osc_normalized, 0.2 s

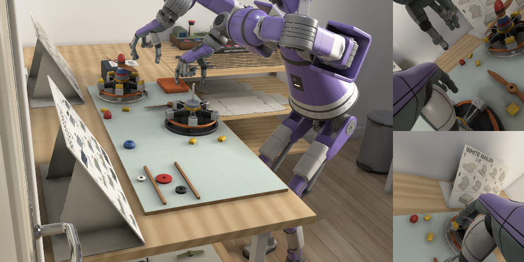R 583 -219 214, 0 0 -100, 50 -87 0, 66, tips 15 6 125, 23 88 126, 6 87 125, -10 40 66. L 480 -101 149, 3 1 -100, -90 44 -2, 46, tips 15 -6 125, 15 -91 125, 6 -43 75, -10 -40 66. Base. Camera 1420 1081 675, -58 -70 -43, -79 62 6

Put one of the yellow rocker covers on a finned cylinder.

[0.000, 0.000, 0.000, 0.000, 0.000, 0.000, -0.39, 0.000, 0.000, 0.000, 0.000, 0.000, 0.000, 0.000, 0.000, 0.000, 0.000, 0.000, 0.000, -0.105, -0.226, -0.203, -0.008, 0.033, 0.120, 0.37, 0.000, -0.054, -0.001, 0.000, 0.048, -0.001, 0.000, 0.000, 0.000, 0.000, 0.000, 0.000, 0.000, 0.000, 0.000]
